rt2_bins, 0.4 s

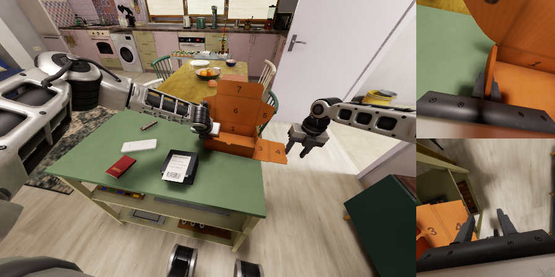R 556 -260 6, 0 4 -100, -10 -99 -4, 49. L 590 100 18, 58 -6 -81, -9 -100 1, 8. Base. Camera 119 15 436, 72 14 -68, 19 -98 0

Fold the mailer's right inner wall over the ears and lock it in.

0 129 135 143 177 124 127 138 128 128 128 128 128 128 236 128 128 128
